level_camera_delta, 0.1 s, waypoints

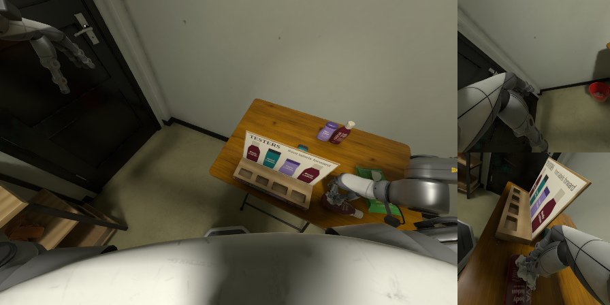R 407 588 188, -1 100 -1, -64 0 77, 0, tips 17 41 135, 25 54 136, 6 52 136, -11 51 132. L -421 237 413, 0 100 0, 7 0 -100, 104, tips 9 10 133, 25 -112 135, 6 -113 135, -11 -113 131. Base. Camera 638, 0 84 55, 100 0 0

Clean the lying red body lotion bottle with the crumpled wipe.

R500491500500501501500t502521492i497488495m500494497 L500500500 B500500501
